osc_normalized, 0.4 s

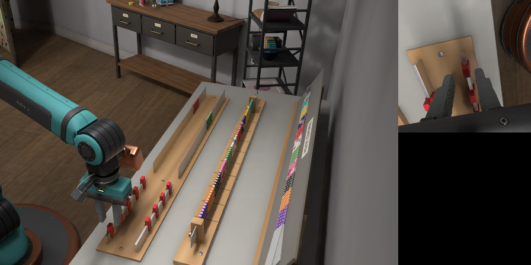R 588 58 67, 0 0 -100, -95 -33 0, 30. Camera 1203 -444 799, -49 69 -53, 81 59 2

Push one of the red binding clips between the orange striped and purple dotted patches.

[-0.001, -0.002, -0.060, 0.000, 0.000, 0.000, 0.46]
